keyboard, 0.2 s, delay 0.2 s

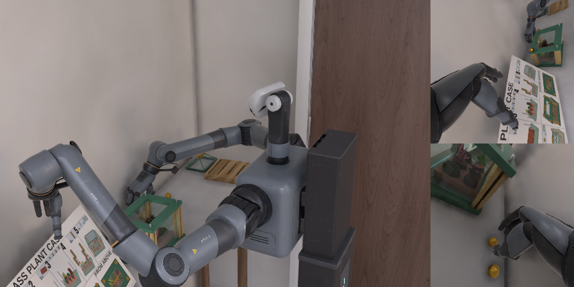R -300 968 1684, -8 99 7, -68 0 -73, 36, tips 17 21 123, 26 73 124, 6 73 124, -13 40 66. L -422 682 1122, 0 100 1, 37 1 -93, 96, tips 17 13 122, 29 -106 123, 6 -107 125, -18 -107 121. Camera 1015, -1 39 92, 100 3 0

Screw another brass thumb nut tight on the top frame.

R> f8
